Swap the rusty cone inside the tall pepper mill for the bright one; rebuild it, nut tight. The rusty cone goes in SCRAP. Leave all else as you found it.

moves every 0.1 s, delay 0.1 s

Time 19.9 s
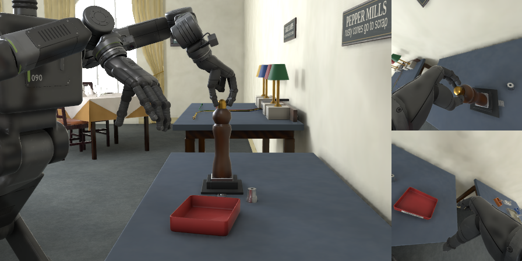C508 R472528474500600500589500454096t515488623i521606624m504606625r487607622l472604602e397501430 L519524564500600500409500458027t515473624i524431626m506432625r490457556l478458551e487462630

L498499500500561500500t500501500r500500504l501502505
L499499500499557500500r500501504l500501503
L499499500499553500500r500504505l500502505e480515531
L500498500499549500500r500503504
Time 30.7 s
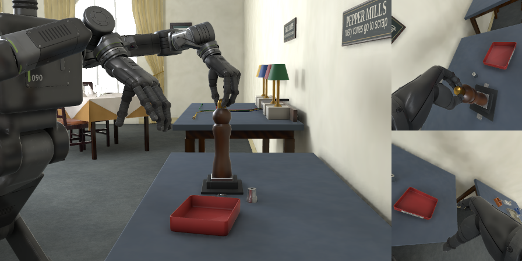C508 R473528474500600500589500454096t515488623i521606624m504606625r487607622l472604602e397501430 L519525564499600500426499567017t515470624i524438625m506438625r490460559l479460554e475476655

L499498499500443499500e524485463
L500498499500440500500r499499499l500499499
L500498500501438500500
L499498500501437500500e525487442
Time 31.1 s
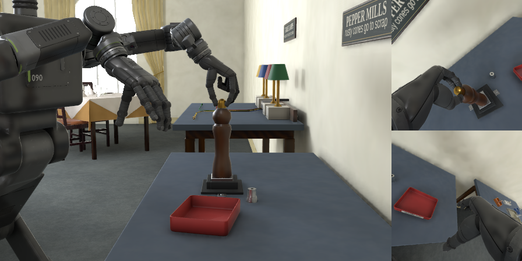C508 R473528474500600500589500454096t515488623i521606624m504606625r487607622l472604602e397501430 L519524564500600499400500500017t514470624i524439625m506438625r490459557l479460552e483472643

L498498499501438500500r500498499l500499499e517474443
L498498500501438501500e509463443
L499498501501438501500e502461446
L499498501501446501500t502490497i499505498m500504498e499471456
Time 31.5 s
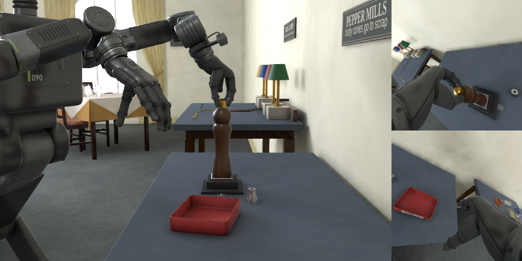C508 R473528474500600500589500454096t515488623i521606624m504606625r487607622l472604602e397501430 L519524564500600499433499426017t514470624i524439625m506438625r490457556l478459551e490463622

L499498500501468500500t500498500i500501500m500501500r500501500
L499498500500497500500t500501500i500499500m500499500
L499498501500528501500t500502500i500499500m500499500
L499498501500549501500t501502500i500498500m500498500e492494530
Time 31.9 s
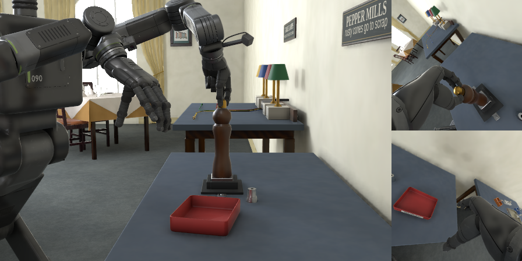C508 R472528473500600500589500454096t515488623i521606624m504606625r487607622l472604602e398501430 L519524564500600500472500404019t513471624i524437626m506437626r490458556l478459551e490456611

L499498500500559500500t500502500i500498500m500497500
L499499500500562500500t500503500i500496500m500496500
L499500500500561500500r500500501l500501501e484510554
L499499500500562500500t500501500i500497500m500497500r500500503l500501503
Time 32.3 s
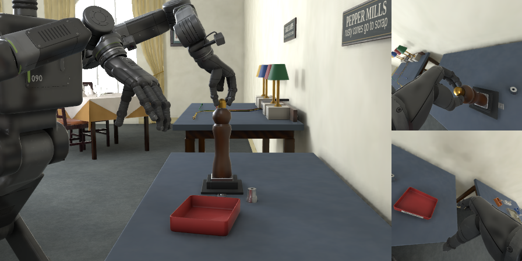C508 R472528474500600500589500454096t515488623i521606624m504606625r487607622l472604602e397501430 L519524564499600500415500447025t514474624i524435625m506434626r490458556l478459551e486455626

L498499500500562500500t501500500r500501503l501503504e477519556
L498499501500560500500i499499500r500502507l501501505
L499499500499554499500r500501505
L500499500499549500500r500500504l501501503
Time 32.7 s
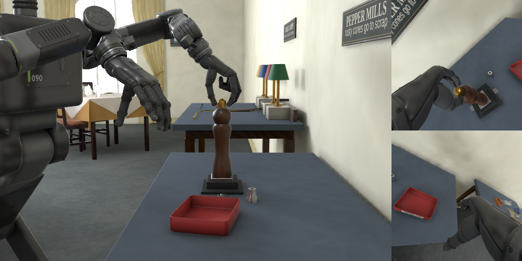C508 R473528474500600500589500454096t515488623i521606624m504606625r487607622l472604602e397501430 L519524564499600501404499527029t515475624i524432625m506431626r490459561l479461555e478462647

L500499500499546500500r500500502l500500502
L500499500499543500500r500500502l500500502
L499499500499543500500e500515504
L499499500500543500500r500500501e506518498
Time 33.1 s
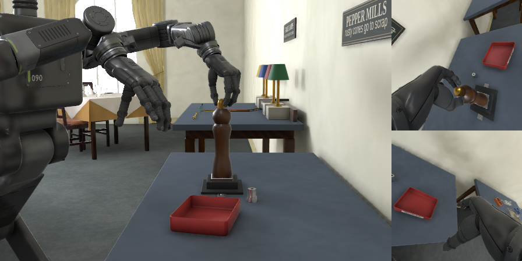C508 R472528474500600500589500454096t515488623i521606624m504606625r487607622l472604602e397501430 L519524564500600500439500579029t515475624i523432625m506431626r490460565l479461558e474469655

L499499500500545500500e513521490
L499499499500547500500t500497500i500504500m501504500l500500501e517519485
L498499499500552500500t500496500i500505500m501506500
L498499499499552500500t500496500i500505500m500506500
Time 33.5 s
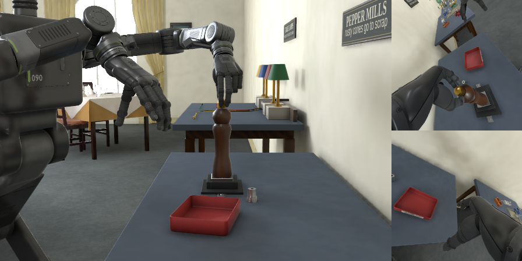C508 R472528474500600500589500454096t515488623i521606624m504606625r487607622l472604602e397501430 L519524564500600501494499600028t515475624i523433625m506432626r490460566l478461559e478476652

L498498499499537500500t500496500i500505500m500506500
Lt500501500i500506500m500506500
Lt499500500i500502500m500501500
Lt500492498i500503499m500503498r500500499l501500499
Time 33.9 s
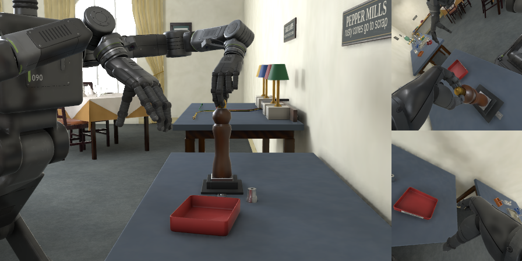C508 R473528474500600500589500454096t515488623i521606624m504606625r487607622l472604602e397501430 L519524564499600500542501591020t516473625i524438626m507439626r490460566l478461560e484478644

Lt500484496i499505498m499505497r500500497l501500497
Lt501481495i499508497m499508496
Lr500500497l501500497
L499499500i498509497m500510496r500500497l501499497
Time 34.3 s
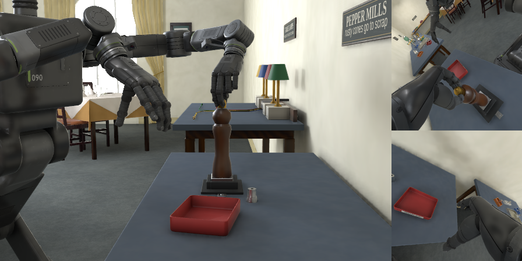C508 R473528474500600500589500454096t515488623i521606624m504606625r487607622l472604602e397501430 L519524564500600500542500591017t515471624i524439626m506439626r490460563l479461557e484478644

Lt501483495i498509497r500500497
Lr500500497l500500498
Lm500509496r500500497l500500498
hold
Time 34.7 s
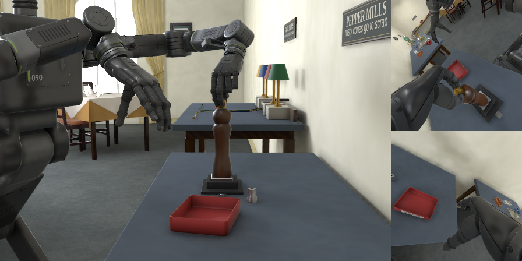C508 R472528474500600500589500454096t515488623i521606624m504606625r487607622l472604602e397501430 L519524564500600500542500591017t515471624i524439625m506439626r490460560l479460554e484478644

hold
L499499500500478499500r499499498l500499499
L500499500500457499500
L499499500500447500500
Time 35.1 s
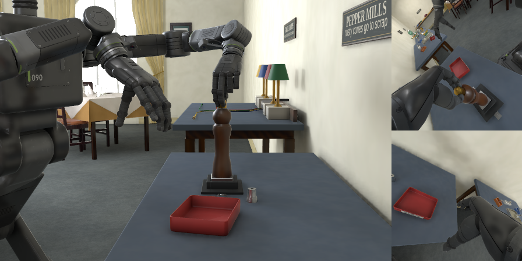C508 R473528474500600500589500454096t515488623i521606624m504606625r487607622l472604602e397501430 L519524564500600500526500597017t515471624i524439625m507439625r490459557l479460552e483478645

L499499500500449500500r500498499l500499499e481495522
L499499500499452500500
L499499500499453500500
L499499500500453500500
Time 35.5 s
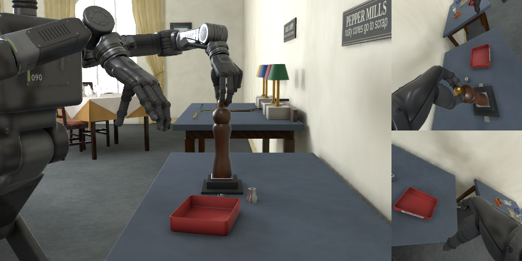C508 R472528474500600500589500454096t515488623i521606624m504606625r487607622l472604602e397501430 L519524564500600500460500591017t515471624i524439625m507439625r490458556l478458551e476477655

L499499500500453500500
L499499499500452500500
L500499500500450500500
L500499500500445500500
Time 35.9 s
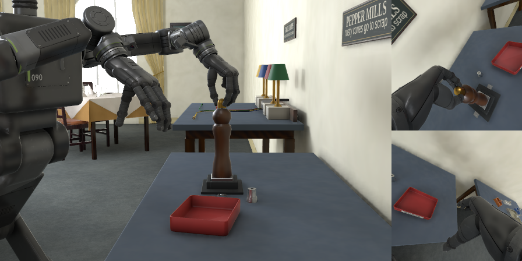C508 R472528474500600500589500454096t515488623i521606624m504606625r487607622l472604602e397501430 L519524564499600500413499549017t515471624i524439625m507439625r490457556l478458551e476476654

L499499500500441500500t502482494
L499499499500438500500e527482448
L499499500501438500500
L499499500501438500500e518475444
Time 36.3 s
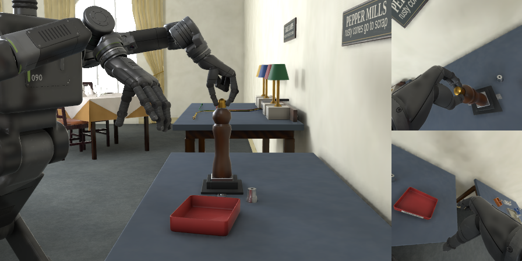C508 R472528474500600500589500454096t515488623i521606624m504606625r487607622l472604602e397501430 L519524564499600499404499473017t515471624i524439625m507439625r490457556l478458551e486471639

L499499500501438500500e511468444
L499499500501438500500e503460445
L499499500500443500500t502487497i499506498m499506498e501473455
L499498500500464500500t501496499i500502499m500502499
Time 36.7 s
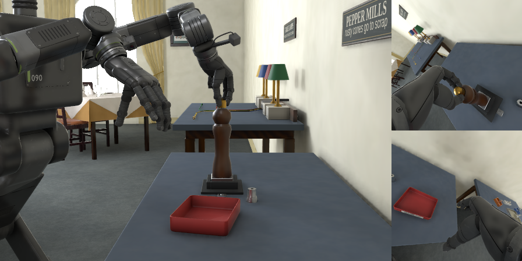C508 R472528474500600500589500454096t515488623i521606624m504606625r487607622l472604602e398501430 L519524564500600500455500411017t515471624i524439625m507439625r490457556l478458551e490460618

L499499500500490501500t500501500i500499500m500499500
L500499501499523501500t500501500i500499500
L500499501499546500500t500502500i500498500m500499500e492493529
L499499500499559500500t500502500i500498500m500498500
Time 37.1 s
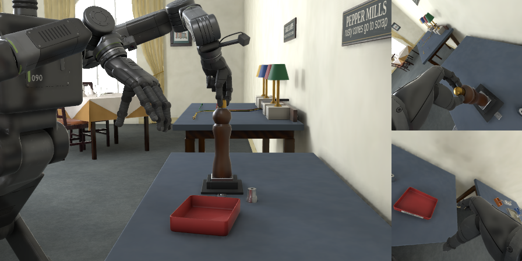C508 R473528474500600500589500454096t515488623i521606624m504606625r487607622l472604602e397501430 L519524564500600500456500410021t515473624i524437625m506438626r490457556l478458551e490457613

L499499500500561500500t500504500i500494500m500493500r500501502l500501501
L499499500500561500500m500492500r500501504l501502503e484509553
L499499500500561500500t500501500m500496500r500501503l501502505
L499499500500562500500t500499500r500501506e477519556
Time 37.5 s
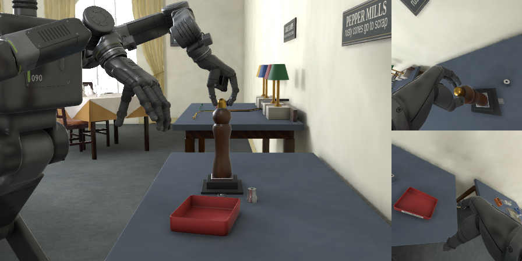C508 R472528474500600500589500454096t515488623i521606624m504606625r487607622l472604602e397501430 L519524564500600500404500471031t515476624i524432625m506430626r490459559l479460553e485457631

L499499500500561500500
L499498500499556499500r500501505l500500502
L499498500499550500500r500500502
L499499500499547500500r500500502l500500502e487512520
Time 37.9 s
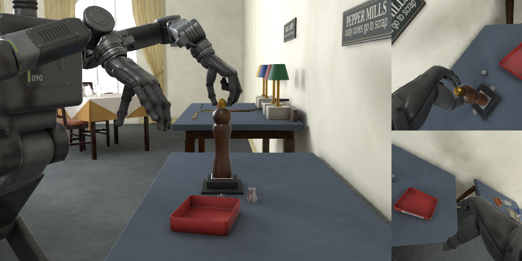C508 R472528474500600500589500454096t515488623i521606624m504606625r487607622l472604602e397501430 L519524564500600501412500548030t515475624i524431625m506431626r490460565l479461557e477465650

L500499499499545500500
L500499499499544500500l500500502e499513505
L500498500500544500500e506518498
L499499500500545500500e511522493
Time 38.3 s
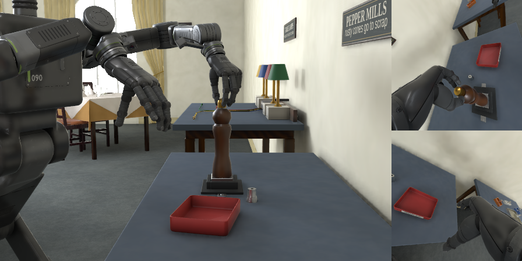C508 R472528474500600500589500454096t515488623i521606624m504606625r487607622l472604602e397501430 L519524564500600500455500589030t515475624i524431625m506431626r490460566l478461559e474470655

L499498500500547500500t500497500i500503500m500503500e516520486
L498500500500550500500t500495500i500505500m500506500
L498499499499553500500i500505500
L498499498499538500500t500496500i500506500m500506500
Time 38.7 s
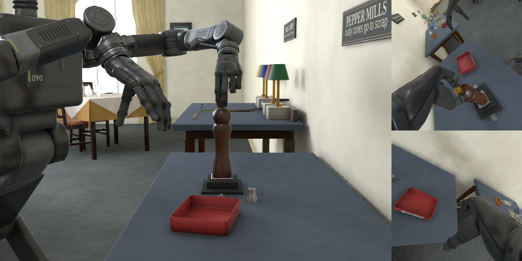C508 R473528474500600500589500454096t515488623i521606624m504606625r487607622l472604602e398501430 L519524564500600501518500598022t515472624i524435626m506435626r490460566l478461560e480477650

L498498499500515500500t499501500i500504500m500501500
L498498500501483499500t500494498i499502499m500502498r500500499l501500499
L499499501501459499500t500486496i499504498m500504497r500500497l501500497
L499499501500449499500t501481495i498506498m500507497e477496529
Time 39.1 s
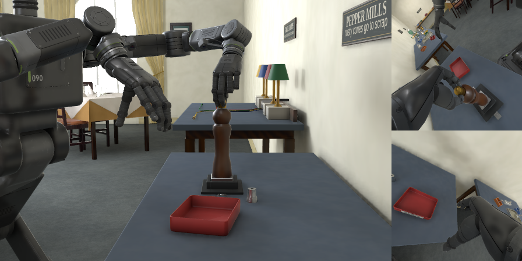C508 R473528474500600500589500454096t515488623i521606624m504606625r487607622l472604602e398501430 L519524564500600501526499597019t515471624i524437625m506437625r490460566l479461559e483478645

L499498500499449499500t502484495r500500497l501500497
L499498499499452500500i498508497m499508497r500500497
L499498498499453500500i499509497m499509497r500500497l500500498
L500498498499454500500r500500497l500500498
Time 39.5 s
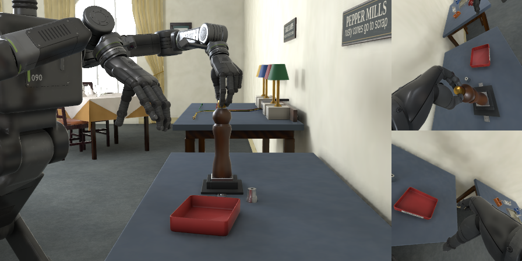C508 R472528474500600500589500454096t515488623i521606624m504606625r487607622l472604602e397501430 L519524564500600501460499592017t515469624i523437625m506438625r490460562l479461556e475477655

L500498499500453500500r500500497l500500498
L500498499500451500500
L500498499500448500500t503484495m500507497r500499498l500499498
L500498499500444499500
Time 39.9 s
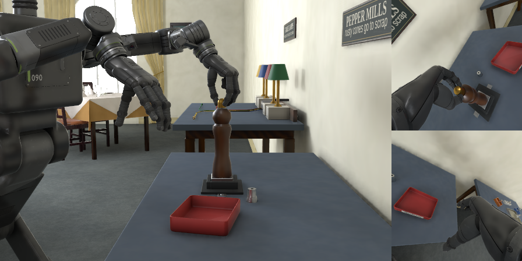C508 R472528474500600500589500454096t515488623i521606624m504606625r487607622l472604602e397501430 L519524564499600500413499550017t514470624i524438625m506438625r491460559l479461553e476475654

L500498499500440500500
L499498499501439500500r499499499l500499499e527482449
L499498500501438500500
L499498500501438500500e518475443
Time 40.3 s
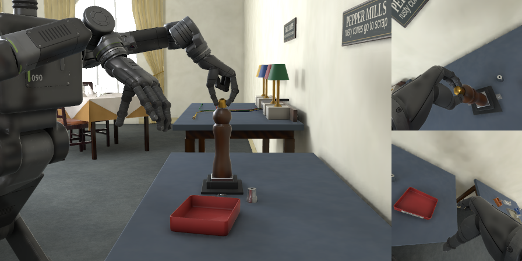C508 R473528474500600500589500454096t515488623i521606624m504606625r487607622l472604602e398501430 L519524564500600499404499473017t515470624i524438625m506438625r490459557l478459552e486471639

L499499500501438501500r500499499l500499499e511467442
L499498500501438501500e503460445
L498498501501443500500t502489497i499505499m500505498e501473453
L499498501501463500500t501497500i500501500m500501500l500501501
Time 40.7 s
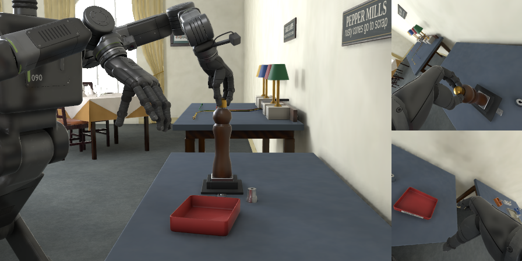C508 R472528474500600500589500454096t515488623i521606624m504606625r487607622l472604602e397501430 L519524564500600500455500411017t515470624i524438625m506438625r490458556l478458551e490460618

L499498501500490500500t500501500i500499500m500499500r500501501
L500499501500523501500t500501500i500499500m500499500
L499499501500547501500t500501500i500498500m500498500e493495528
L499499501500558500500t500502500i500497500m500497500
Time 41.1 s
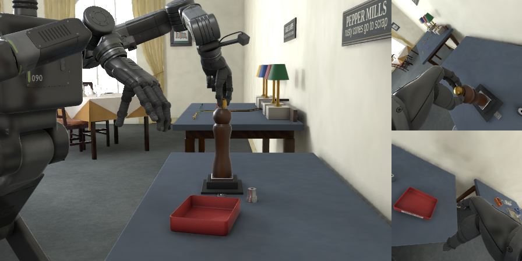C508 R472528474500600500589500454096t515488623i521606624m504606625r487607622l472604602e397501430 L520524564500600500456500410021t514472624i524436625m506437625r490459557l478459552e490456613

L499498500500561500500t500503500i500497500m500496500e486499548
L499499500500561500500m500498500
L499499500500562500500t500501500i500498500m500498500r500500502l501500501
L498500500500561500500m500498500r500501504e478521557
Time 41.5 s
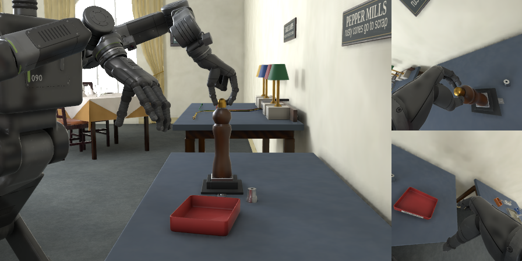C508 R472528474500600500589500454096t515488623i521606624m504606625r487607622l472604602e397501430 L519524564500600500404500471027t515475624i524433625m506433625r490459557l478459552e485456630

L499499500499560500500l501502505
L499498500499556500500r500501506l500501504
L499498500499550500500e483518529
L499499500499547500500r500499503l500500502
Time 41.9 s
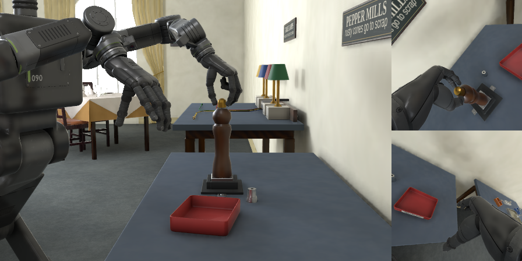C508 R472528474500600500589500454096t515488623i521606624m504606625r487607622l472604602e397501430 L519524564500600501412499548029t514475624i524432625m506431625r490460563l478460556e477465650

L500499500499545500500r500500502
L500499500499544500500r500500501l500500502
L500499499500545499500e506517498
L499499499500545499500e511522493
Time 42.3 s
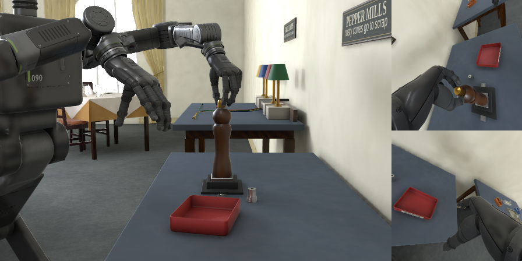C508 R472528474500600500589500454096t515488623i521606624m504606625r487607622l472604602e397501430 L519524564499600500455500589029t514475624i524432625m506431625r490460566l478460558e474470655

L498499500500546500500t501497500i499503500m500503500l501501501e516522486
L498499500500551500500t501495500i499505500m500505500
L499499499499553500500t500495500i500505500
L498498499499538500500t500496500i500505500m500505500
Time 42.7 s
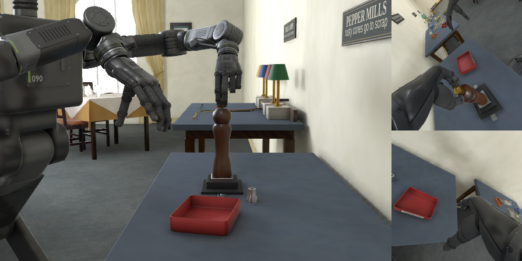C508 R473528474500600500589500454096t515488623i521606624m504606625r487607622l472604602e398501430 L519524564500600501519499598022t515472624i524435626m506435625r490460566l479461559e480477650

L498499499500518500500t500501500i500500499m500505500
Li500499500m500505500
Lt499495499i500503500m500501500
L499499500500500500500t500488497i499507499m500502498r500499498l500499498
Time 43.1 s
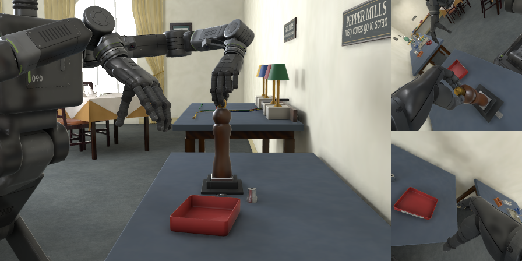C508 R472528474500600500589500454096t515488623i521606624m504606625r487607622l472604602e398501430 L519524564500600500542500591021t516473625i524436625m506439626r490460566l479461559e484478644

Lt500489498i499506499r500500497l501500497
Lt500489497m500504498r500500497l501500497
L499499500500490499500t501487497i499506498m500506498r500500497l501500497
L499499500501469499500i499507498r500500497
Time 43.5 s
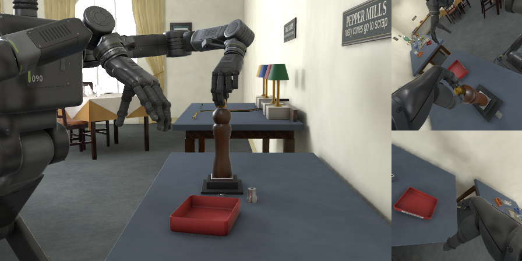C508 R473528474500600500589500454096t515488623i521606624m504606625r487607622l472604602e398501430 L519524564500600500542500591018t516470624i524438626m506438625r490460563l479461556e484478644

L499498500500453500500r500500497l500500498e478496528
L499498500499448500500t501487496r500500497l500500498
L499499500499450500500t501486496l500500498
L499499499500452500500t501485495i498508497m500507497r500499498l500499498
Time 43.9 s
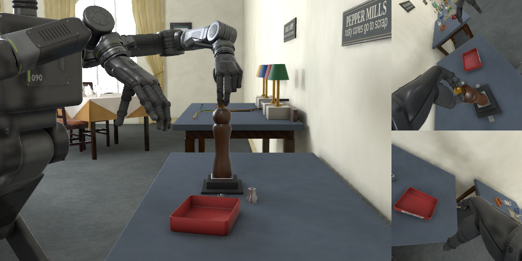C508 R472528474500600500589500454096t515488623i521606624m504606625r487607622l472604602e397501430 L519524564500600500484500599017t516470624i524438626m506438625r491460559l479461553e478477653

L499499499500453500500t501484495i498509497m500508497
L499498499500454500500t501483495m500508496r499499498l500499499
L500498499500453500500r499499499l500499499
L500498499500452499500
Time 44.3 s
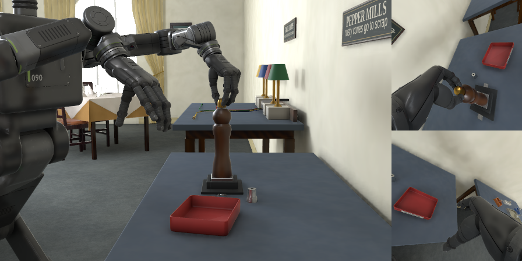C508 R472528474500600500589500454096t515488623i521606624m504606625r487607622l472604602e397501430 L519524564499600500429499570017t515470624i524438625m506438625r490459557l479459552e475476656

L500498499500448499500
L500498500500443500500t502483495r500498499l500499500
L500499500500439500500e527484453
L500498500500438500500
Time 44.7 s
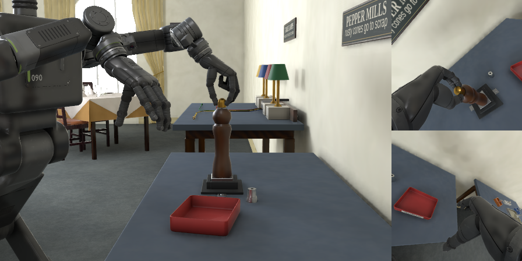C508 R472528474500600500589500454096t515488623i521606624m504606625r487607622l472604602e397501430 L519524564499600500400499506017t515470624i524438625m506438625r490458556l478458551e481473647

L500498500501438500500e523484443
L499499500501438500500e517478443
L498499500501438500500e508465445
L498499500501438501500e501461446
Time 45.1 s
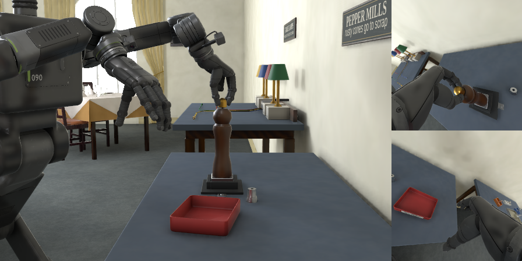C508 R473528474500600500589500454096t515488623i521606624m504606625r487607622l472604602e397501430 L519524564500600499429500430017t515470624i524438625m506438625r490457556l478458551e490466626

L499498501501450501500t501491498i499504499m500504499e499473459
L500498500500473500500t501500500i500499500m500500501
L499499501500504500500t500501500m500499500
L499499501500533501500t500502500i500499500m500499499
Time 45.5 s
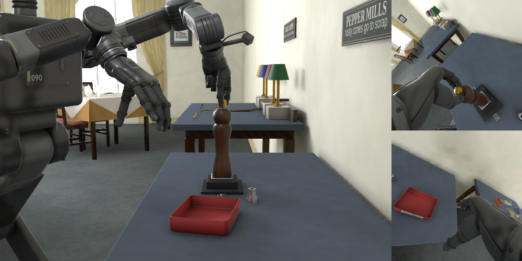C508 R473528473500600500589500454096t515488623i521606624m504606625r487607622l472604602e397501430 L519524564500600500474500403019t515471625i524437626m506437626r490457556l478458551e490456611

L499499501500553501500t500502500i500498500m500498499e491495534
L499499500500561500500t500502500i500497500m500497500
L499499500500561500500t500504500i500495500m500495500r500502503l501502502
L499499500500561500500r500503504l500501503e483511556
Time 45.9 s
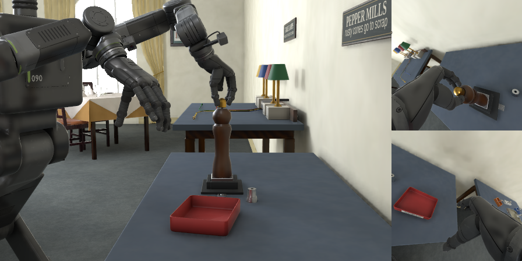C508 R472528474500600500589500454096t515488623i521606624m504606625r487607622l472604602e397501430 L519524564500600500419500442025t515474625i524434626m506434625r490457556l478458551e487455622

L499498500499561500500t500501500r500500505l500502505
L499499500499562500500r500501504
L499499500499559500500r500500502e477524548
L499499500499553499500r500500502l501500502
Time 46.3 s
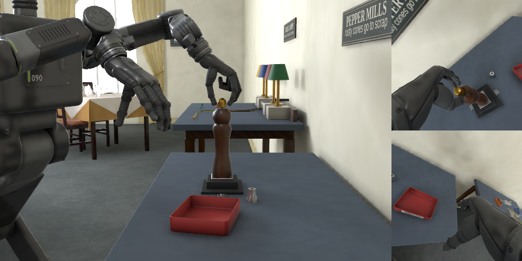C508 R472528474500600500589500454096t515488623i521606624m504606625r487607622l472604602e397501430 L519524564499600501402499521030t515476625i524431626m506431625r490459562l478461556e480461644

L499498500499549499500r500500502
L499498500499546500500r500501503
L500498499500545500500r500500502l500500502
L500499499500544500500r500500502e503513500
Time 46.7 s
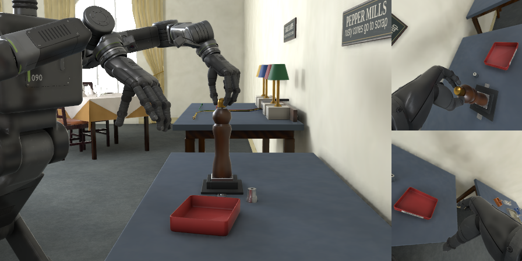C508 R472528474500600500589500454096t515488623i521606624m504606625r487607622l472604602e397501430 L519524564500600500436500577030t515476625i524431626m506431625r490460565l479461558e474468655

L500499499500545500500e508516495
L499499500499545500500e513521490
L498499500499548500500t500494500i500506500m500504501
L498499500500553500500
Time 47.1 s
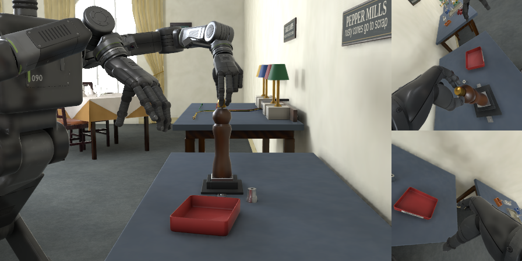C508 R473528474500600500589500454096t515488623i521606624m504606625r487607622l472604602e397501430 L519524564500600500490500600029t515475625i524431626m506431625r490460566l478461560e477474653

L498499499500549500500t500494500i500506500m500505500
L498498498499529500500t500495500i500502500m500506500
L498499499500502499500t500499499
L498499500500473499500t499496499i500503499m500501500
